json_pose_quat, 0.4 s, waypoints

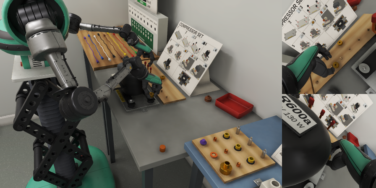R 441 -153 859, 0 0 -100, 99 14 0, 18, tips 9 30 123, 26 63 125, 6 63 124, -10 43 56, -22 42 51. L 523 128 877, 0 0 -100, -96 26 0, 36, tips 15 -21 124, 24 -73 126, 6 -72 125, -10 -40 66, -22 -40 59. Base. Camera 52 -1032 1485, 30 78 -55, 93 -36 -1
{"right": {"position": [0.441, -0.153, 0.859], "rotation": [0.001, 0.655, 0.755, 0.000], "gripper": 0.018, "thumb": [0.009, 0.030, 0.123], "index": [0.026, 0.063, 0.125], "middle": [0.006, 0.063, 0.124], "ring": [-0.010, 0.043, 0.056], "little": [-0.022, 0.042, 0.051]}, "left": {"position": [0.523, 0.128, 0.877], "rotation": [0.002, -0.607, 0.795, 0.001], "gripper": 0.036, "thumb": [0.015, -0.021, 0.124], "index": [0.024, -0.073, 0.126], "middle": [0.006, -0.072, 0.125], "ring": [-0.010, -0.040, 0.066], "little": [-0.022, -0.040, 0.059]}, "base": [0.000, 0.000, 0.000]}

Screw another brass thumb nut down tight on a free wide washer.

{"right": {"position": [0.441, -0.151, 0.861], "rotation": [0.001, 0.639, 0.769, 0.000], "thumb": [0.009, 0.029, 0.123], "index": [0.026, 0.065, 0.125], "middle": [0.006, 0.064, 0.124], "ring": [-0.010, 0.042, 0.056], "little": [-0.021, 0.041, 0.052]}, "left": {"position": [0.522, 0.129, 0.877], "index": [0.024, -0.072, 0.125], "little": [-0.021, -0.040, 0.059]}}
